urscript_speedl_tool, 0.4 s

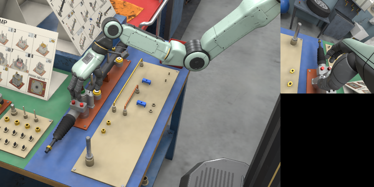R -152 959 1044, -1 100 -1, -77 -2 -64, 67, tips 19 15 149, 31 102 150, 8 99 150, -14 48 80. Camera 2034, 3 68 74, 100 -5 0

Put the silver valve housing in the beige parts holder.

speedl(in_tool([-0.100, 0.008, 0.039, 0.03, 0.00, 0.00]), a=5)
rq_move(124)
set_thumb([0.001, 0.006, 0.000])
set_index([0.000, -0.009, 0.000])
set_middle([0.000, 0.000, 0.000])
set_ring([0.000, 0.000, 0.000])
